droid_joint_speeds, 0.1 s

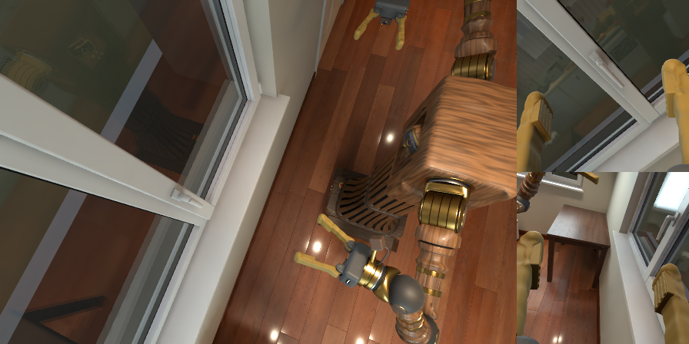R joints 145 70 63 118 6 -43 115, 361 -133 1514, 5 100 -7, 100 -5 -2, 100. L joints 151 106 89 125 92 62 -10, 367 445 1529, 98 -20 -7, -21 -88 -43, 100. Torso joints 580. Camera 401 494 2179, 20 -23 -95, -93 -36 -11

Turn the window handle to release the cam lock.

[0.02, -0.02, -0.01, -0.03, 0.02, -0.01, 0.00, 0.00, -0.02, -0.01, 0.00, -0.03, 0.00, -0.02, -0.02, 0.00, -0.082]
